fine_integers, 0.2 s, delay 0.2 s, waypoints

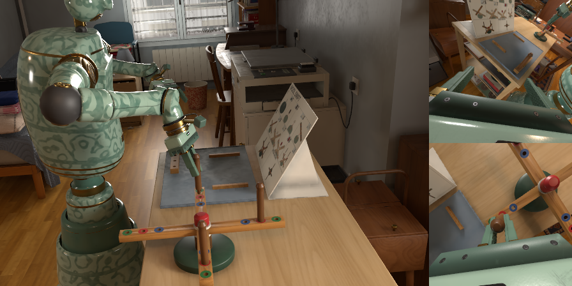R 384 -419 954, 31 -15 -94, -43 -90 0, 16. L 355 307 947, 41 -78 -47, -85 -51 11, 110. Base. Camera 320 -1533 1486, 10 92 -38, 99 -13 -6
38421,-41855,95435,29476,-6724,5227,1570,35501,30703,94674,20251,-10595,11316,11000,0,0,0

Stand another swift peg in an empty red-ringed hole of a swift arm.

38593,-42080,94835,29498,-6870,5108,0,35577,30686,94725,20253,-10600,11321,11000,-9,2,-1
